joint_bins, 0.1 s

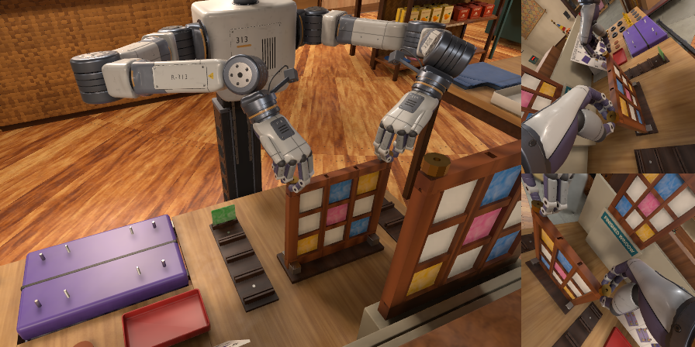R joints 99 40 -90 95 77 -66 38, 630 -132 273, -2 0 -100, 94 35 -2, 14, tips 14 32 124, 25 64 125, 5 59 124, -10 42 57, -22 42 51. L joints 92 33 -79 73 109 -71 -37, 635 104 275, 1 -1 -100, -26 96 -1, 11, tips 12 -34 123, 25 -63 125, 7 -57 124, -10 -43 56, -22 -42 51. Torso joints 713. Base. Camera 1135 -393 719, -74 29 -60, 38 92 -3

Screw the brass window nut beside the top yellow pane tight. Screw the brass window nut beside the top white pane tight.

130 118 126 125 120 105 168 1 128 128 128 128 128 128 128 128 128 128 128 128 128 128 128 128 128 128 128 128 128 128 1 129 127 128 128 128 128 128 128 128 128 128 128 128 128 128 128 128 128 128
